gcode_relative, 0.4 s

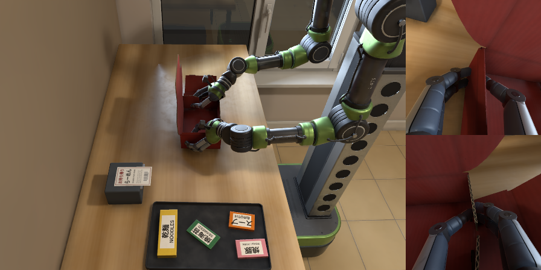R 525 -109 30, 78 -3 -62, -3 -100 0, 0, tips 0 -6 144, 12 8 147, -12 9 147. L 546 116 38, 76 -18 -63, -5 -98 21, 11, tips 0 15 144, 12 -11 145, -12 -15 146. Base. Camera 568 947 928, -6 -69 -72, -100 5 3

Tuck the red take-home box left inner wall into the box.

T2 G91 G1 X-0.1 Y0.7 Z-0.3 A-3.4 B0.2 C0.0 S0.0
